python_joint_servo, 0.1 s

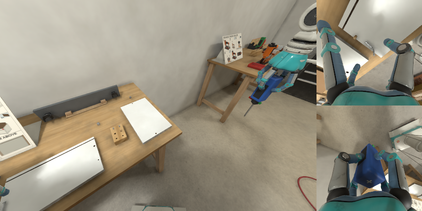R joints 53 54 -54 67 75 -82 -90, 536 -417 257, 1 0 -100, -33 94 0, 34, tips 0 -23 121, 23 0 121, 0 25 122, -24 0 122. L joints -9 81 -48 110 -128 44 -20, 174 493 90, -1 0 -100, 55 -84 0, 79, tips 0 50 123, 93 0 111, 0 -42 122, -94 0 110. Torso joints 679. Base. Head 2 42. Camera 160 3 480, 74 3 -67, 3 -100 0
right.servo_j([0.917, 0.950, -0.936, 1.172, 1.313, -1.429, -1.571])
right.gripper.move(0.034)
right.move_thumb(0.000, -0.023, 0.121)
right.move_index(0.023, 0.000, 0.121)
right.move_middle(0.000, 0.025, 0.122)
right.move_ring(-0.024, 0.000, 0.122)
left.servo_j([-0.151, 1.410, -0.841, 1.913, -2.228, 0.767, -0.342])
left.gripper.move(0.079)
left.move_thumb(0.000, 0.050, 0.123)
left.move_index(0.093, 0.000, 0.111)
left.move_middle(0.000, -0.042, 0.122)
left.move_ring(-0.094, 0.000, 0.110)
torso.move(0.679)
base.move(0.000, 0.000, 0.000)
head.move(0.034, 0.733)

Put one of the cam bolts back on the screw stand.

right.servo_j([0.918, 0.952, -0.935, 1.175, 1.313, -1.431, -1.569])
right.gripper.move(0.020)
right.move_thumb(0.000, 0.015, 0.092)
right.move_index(-0.024, -0.001, 0.069)
right.move_middle(0.002, -0.024, 0.076)
right.move_ring(0.024, -0.001, 0.076)
left.servo_j([-0.152, 1.409, -0.841, 1.913, -2.228, 0.766, -0.343])
left.gripper.move(0.061)
left.move_thumb(0.000, 0.042, 0.122)
left.move_index(0.096, 0.000, 0.109)
left.move_middle(0.000, -0.029, 0.111)
left.move_ring(-0.096, 0.000, 0.108)
